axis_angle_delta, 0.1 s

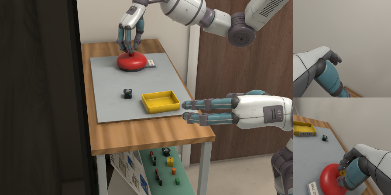R 614 -465 92, 1 1 -100, 86 51 2, 18, tips 22 37 153, 34 75 154, 8 77 155. L 627 239 243, 38 -86 -33, -92 -35 -16, 119, tips 21 13 152, 30 -130 154, 6 -130 154. Base. Camera 992 884 684, -27 -82 -51, -95 31 0

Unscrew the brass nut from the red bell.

right position: 0.1 -0.1 0.0; rotation: 0.01 0.01 -1.00 23.7; gripper: 2.3; thumb: 0.0 -0.3 0.0; index: 0.0 0.4 0.0; middle: 0.0 0.4 0.0
left position: 0.0 0.1 0.0
base: 0.0 0.0 0.0
